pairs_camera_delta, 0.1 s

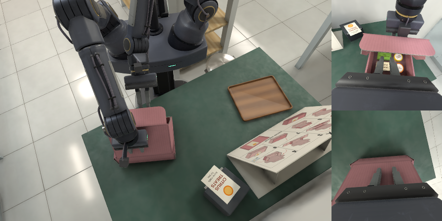R -107 142 792, 8 48 87, -99 11 3, 31. L -77 -10 794, 11 98 19, -99 11 4, 16. Base. Camera 886, -8 -48 -87

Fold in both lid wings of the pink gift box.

R: position x=+0 y=-2 z=+1 | L: position x=+1 y=+5 z=+6 rotation rx=-0.1 ry=+0.0 rz=+0.0 | base forward=+0 left=+0 turn_left=+0.0
